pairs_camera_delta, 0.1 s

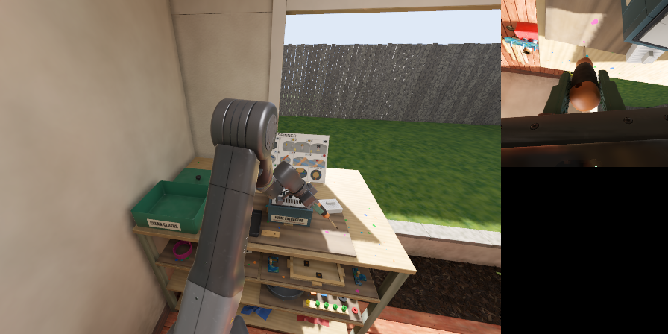R 266 163 774, 65 62 43, -19 -43 89, 33. Camera 1577, 0 -86 -52

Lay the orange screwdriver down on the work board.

position x=-8 y=+32 z=+16 rotation rx=+3.9 ry=+5.6 rz=-2.4 grip=-5
